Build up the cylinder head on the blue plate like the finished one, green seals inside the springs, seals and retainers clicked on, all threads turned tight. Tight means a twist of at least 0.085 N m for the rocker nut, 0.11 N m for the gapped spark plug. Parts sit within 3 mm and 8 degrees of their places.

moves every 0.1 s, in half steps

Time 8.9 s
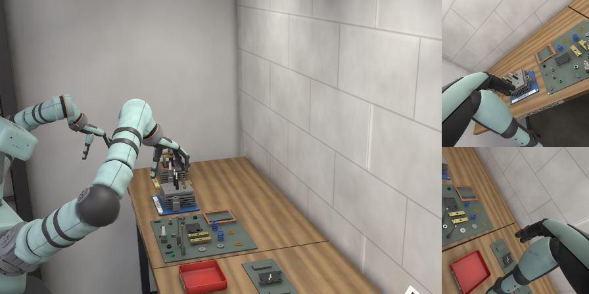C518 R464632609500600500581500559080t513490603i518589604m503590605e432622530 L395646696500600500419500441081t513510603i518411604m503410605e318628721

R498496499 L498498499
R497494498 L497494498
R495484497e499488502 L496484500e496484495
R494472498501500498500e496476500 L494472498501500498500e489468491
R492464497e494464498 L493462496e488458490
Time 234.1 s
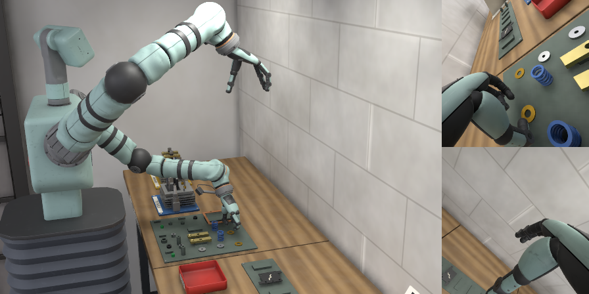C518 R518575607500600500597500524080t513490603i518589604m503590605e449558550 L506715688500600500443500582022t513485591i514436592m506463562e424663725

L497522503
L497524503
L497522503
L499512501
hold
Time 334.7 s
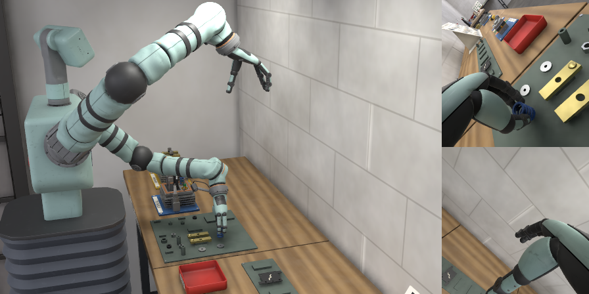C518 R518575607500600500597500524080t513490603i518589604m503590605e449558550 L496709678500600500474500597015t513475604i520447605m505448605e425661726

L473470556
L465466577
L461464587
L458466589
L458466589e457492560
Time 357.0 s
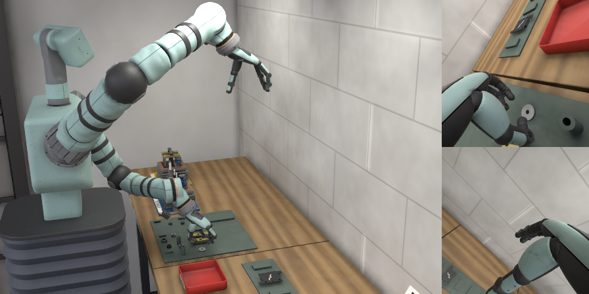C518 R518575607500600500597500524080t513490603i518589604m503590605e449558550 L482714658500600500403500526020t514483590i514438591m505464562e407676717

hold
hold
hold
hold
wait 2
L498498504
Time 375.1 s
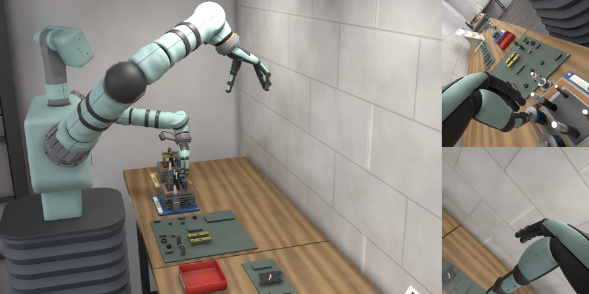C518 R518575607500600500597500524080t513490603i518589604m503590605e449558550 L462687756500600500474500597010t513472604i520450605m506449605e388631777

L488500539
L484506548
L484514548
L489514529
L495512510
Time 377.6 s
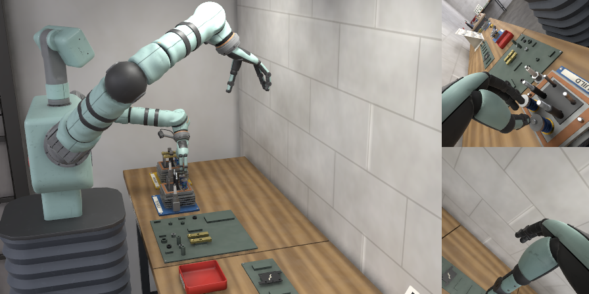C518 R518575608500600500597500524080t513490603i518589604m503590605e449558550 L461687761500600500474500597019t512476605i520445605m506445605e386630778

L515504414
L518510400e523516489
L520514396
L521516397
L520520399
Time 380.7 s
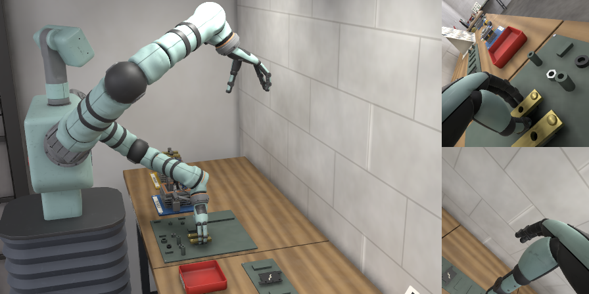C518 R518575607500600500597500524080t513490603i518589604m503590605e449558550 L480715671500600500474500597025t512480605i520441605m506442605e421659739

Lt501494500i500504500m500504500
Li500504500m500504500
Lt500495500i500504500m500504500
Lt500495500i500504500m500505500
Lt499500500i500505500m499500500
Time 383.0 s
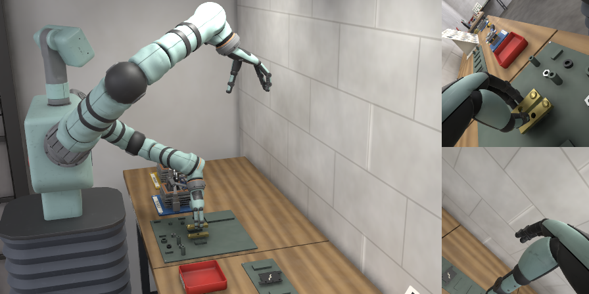C518 R518575607500600500597500524080t513490603i518589604m503590605e449558550 L476705682500600500474500596013t513472604i520446605m505446605e417654749

L470458594e454472565
L469460595
L469460595
L470460597501498501500
L470462597
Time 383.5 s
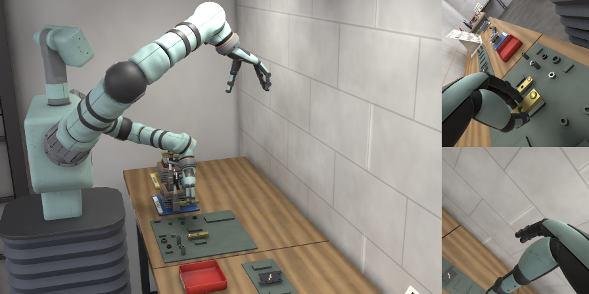C518 R518575607500600500597500524080t513490603i518589604m503590605e449558550 L469695709500600500473500596013t513472604i520446605m505446605e404644766

L469464595
L470464597
L469466598t500489496m500507497
L469466598
L470468597
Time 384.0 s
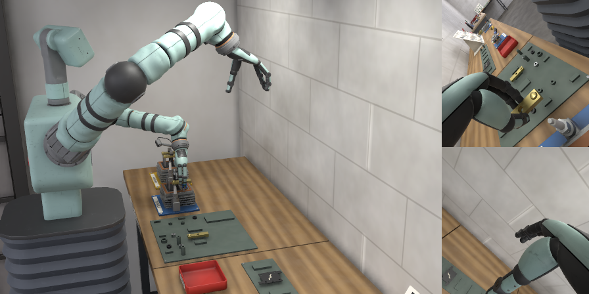C518 R518575607500600500597500524080t513490603i518589604m503590605e449558550 L460686736500600500473500596013t513473604i520446605m506447605e389632777

L470470597
L469472595500498500500
L469476592
L472482587
L478494564
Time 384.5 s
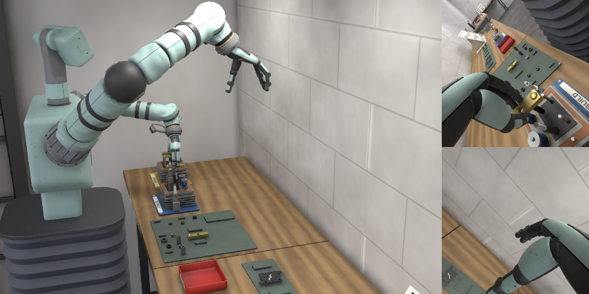C518 R518575607500600500597500524080t513490603i518589604m503590605e449558550 L453680761500600499472501596013t513473604i520447605m506447605e379623780

L486504538
L494504517
hold
hold
hold
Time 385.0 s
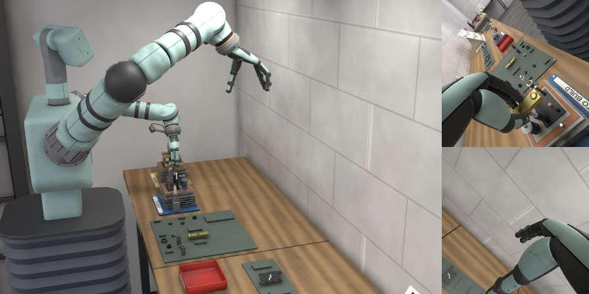C518 R518575607500600500597500524080t513490603i518589604m503590605e449558550 L452681765500600500472500596013t513473604i520447605m506447605e378622780

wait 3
L499498496
hold
L497496497
hold
hold
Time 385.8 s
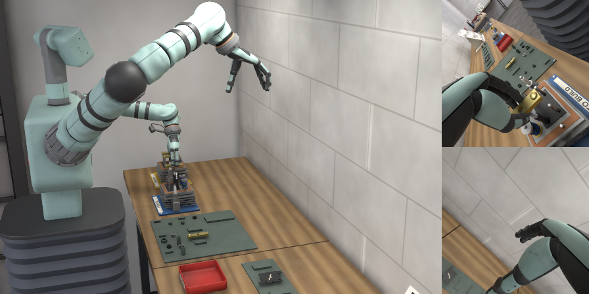C518 R518575607500600500597500524080t513490603i518589604m503590605e449558550 L452681764500600500472500596013t513473604i520447605m506447605e378622780

L499504499500498500500
L497510500500496500500
L499508499
L500504497
L499502496
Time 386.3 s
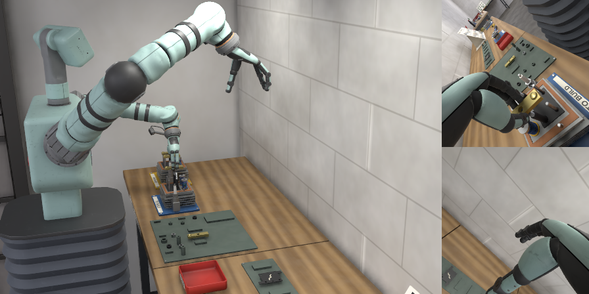C518 R518575607500600500597500524080t513490603i518589604m503590605e449558550 L452684764500600500470500596013t513473604i520447605m506447605e378624780

L497500497
L499500499
L499498499
hold
hold
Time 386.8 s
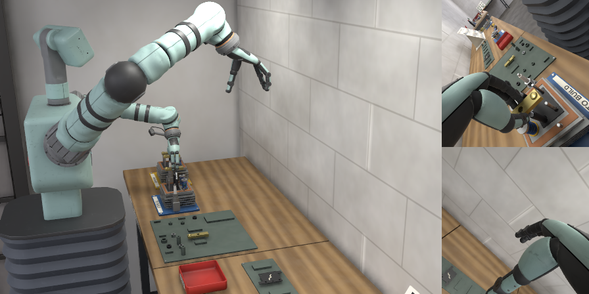C518 R518575607500600500597500524080t513490603i518589604m503590605e449558550 L452684764500600500470500596013t513473604i520447605m506447605e378624780

L499508499
L499518499
L497522497
L497520497
L499510499
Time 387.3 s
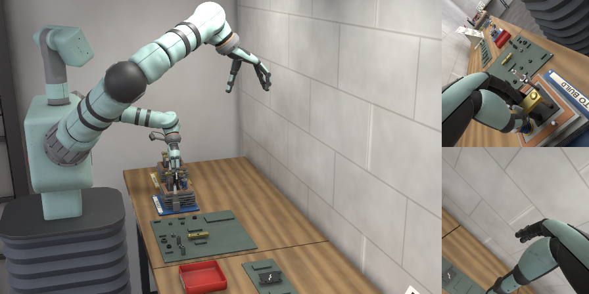C518 R518575607500600500597500524080t513490603i518589604m503590605e449558550 L452690764500600500471500596013t513473604i520447605m506447605e378627779

hold
hold
L497496497t500491498i500504499m499505498
Lt500497499i500501499m500502499
Lt500501500i500499500m500499500
Lt500501500i500498500
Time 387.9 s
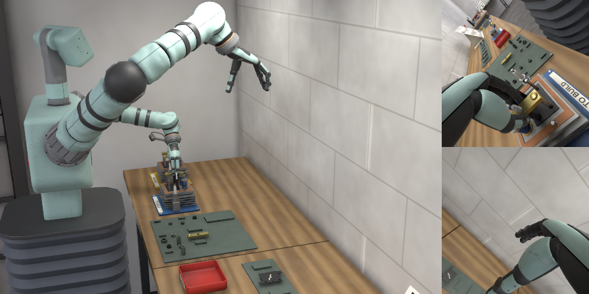C518 R518575607500600500597500524080t513490603i518589604m503590605e449558550 L452690764500600500470500596016t512474604i520446605m506446605e378628779

Lt500501500i500498500m500498500
Lt500502500i500497500m500497500
Lt500503500
Lt500503500i500499500
L499496499t500503500
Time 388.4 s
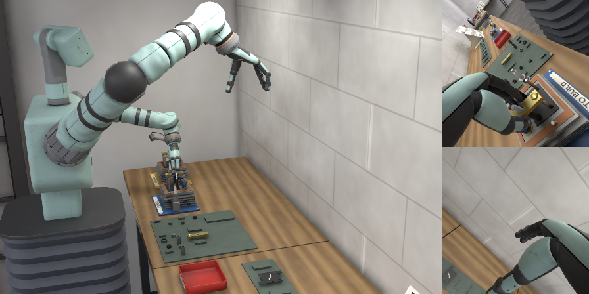C518 R518575607500600500597500524080t513490603i518589604m503590605e449558550 L452690764500600500470500596022t512477604i520443605m506442605e378628779

L499482499
L499468499i500499501
L499462499
L497464497
L497476497
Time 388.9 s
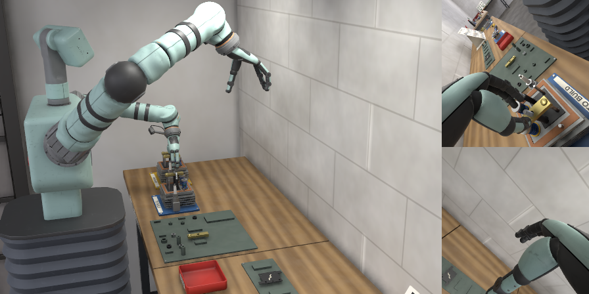C518 R518575607500600500597500524080t513490603i518589604m503590605e449558550 L452682764500600500470500595024t512479604i520442606m506442605e377623780

L499490499
hold
hold
L502492484t500501500m500499500
L507488466
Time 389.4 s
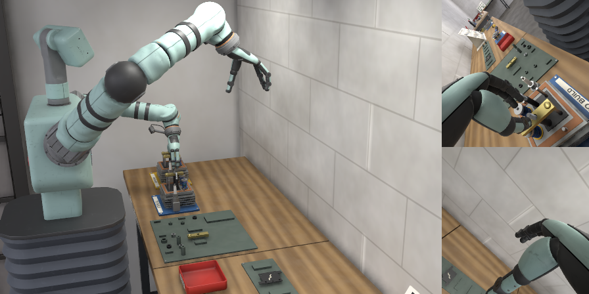C518 R518575607500600500597500524080t513490603i518589604m503590605e449558550 L452681762500600500470500596025t512479604i520442606m506442605e378623780

L514492442
L522500421
L527506409500502500500
L527510403
L528512402
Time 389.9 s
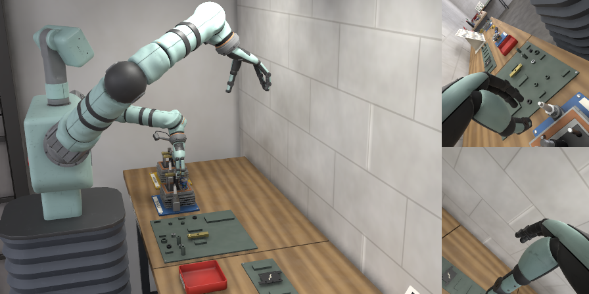C518 R518575607500600500597500524080t513490603i518589604m503590605e449558550 L459683739500600500471500596025t512480604i520442606m506441605e384628779

L527514403
L525516405499502499500
L525520405
L525522405
L527522406
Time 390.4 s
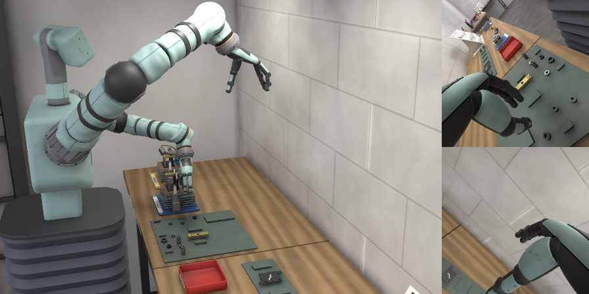C518 R518575607500600500597500524080t513490603i518589604m503590605e449558550 L467690713500600500472500596025t512480604i520442606m506441605e398638772

L527526406500502500500
L525530407
L525534410
L525536413
L522544421
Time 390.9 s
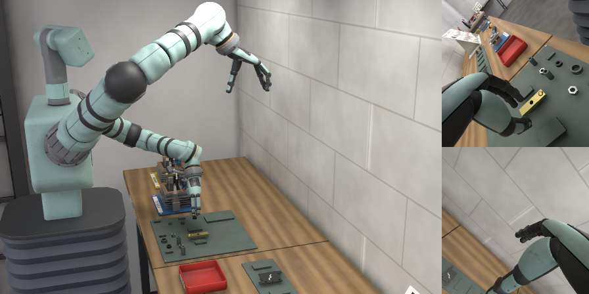C518 R518575607500600500597500524080t513490603i518589604m503590605e449558550 L475700688499600500473499596025t512480604i520442606m506441605e414649757

L516548433499502499500
L510542458
L503534480
L500518494
hold
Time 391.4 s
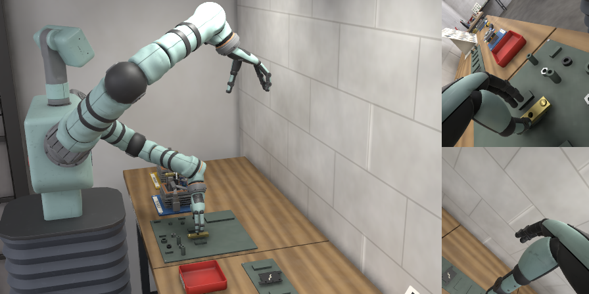C518 R518575607500600500597500524080t513490603i518589604m503590605e449558550 L478709679499600500474500597025t512480604i520442606m506441605e418655748

L497498503
hold
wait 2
L499496501
L498496504
hold
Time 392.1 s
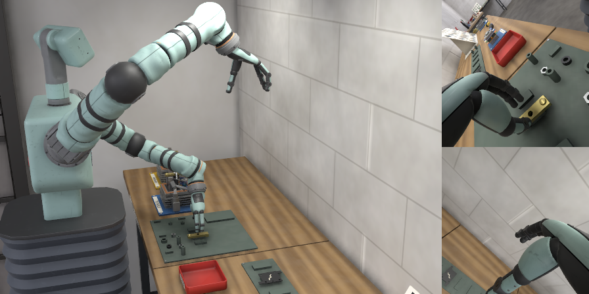C518 R518575607500600500597500524080t513490603i518589604m503590605e449558550 L478709680500600500474500597025t512480604i520442606m506441605e418655748

hold
L497498500
hold
L497504500
L497514503
L496522504
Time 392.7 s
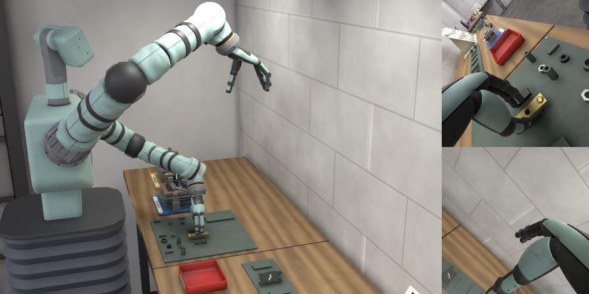C518 R518575607500600500597500524080t513490603i518589604m503590605e449558550 L477711680500600500474500597025t512480604i520442606m506441605e417656747

L496524501
L497518500
hold
hold
Lt501497500i500504500m500503500
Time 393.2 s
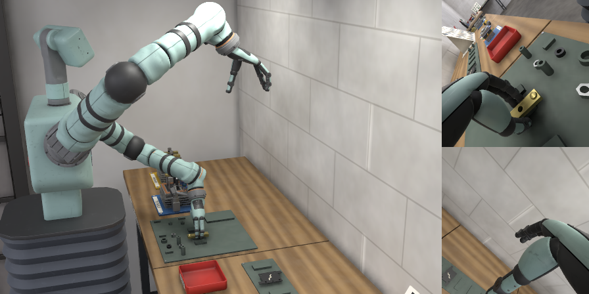C518 R518575607500600500597500524080t513490603i518589604m503590605e449558550 L477715680500600500474500597025t512479604i520442606m506442605e416658746

Lt501495500i500506500m500505500
Li500507500
Lt500496500i500507499m500505500
Lt500497500i500507499m500505500
Lt500501500i499501499m500505500
